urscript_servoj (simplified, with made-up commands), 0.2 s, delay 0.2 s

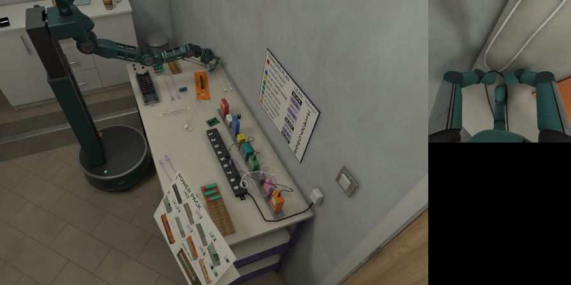R joints 6 58 40 15 -34 164, 813 -45 8, 43 3 -90, -90 -5 -43, 16, tips 0 -17 136, 14 8 136, -14 8 137. Torso joints 538. Base. Camera 193 -1667 1298, 23 60 -77, 94 -35 1
servoj([0.0964, 1.0176, 0.7018, 0.2537, -0.5972, 2.8651])
rq_move(227)
set_thumb([0.000, -0.017, 0.136])
set_index([0.014, 0.008, 0.136])
set_middle([-0.014, 0.008, 0.137])
set_torso([0.538])
set_base([0.000, 0.000, 0.0000])

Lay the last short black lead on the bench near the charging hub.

servoj([0.0962, 1.0384, 0.5952, 0.2913, -0.5124, 2.8214])
set_thumb([0.000, -0.017, 0.137])
set_index([0.015, 0.008, 0.137])
